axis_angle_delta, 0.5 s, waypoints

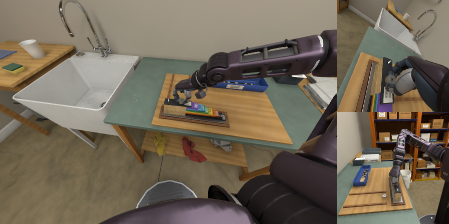R 447 -130 958, 0 -1 -100, 73 69 -1, 19, tips 12 24 104, 20 55 105, 5 56 105, -8 34 49, -18 33 45. Base. Camera 125 -15 1305, 61 -11 -79, -18 -98 0

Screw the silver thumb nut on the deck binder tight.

position: 0.1 0.0 0.1; rotation: 0.00 0.00 -1.00 53.7; gripper: 0.4; thumb: 0.2 1.2 -0.3; index: -0.1 -0.7 -0.2; middle: 0.0 -0.6 -0.2; ring: -0.1 0.2 -0.2; little: 0.0 0.2 -0.2
base: 0.0 0.0 0.0
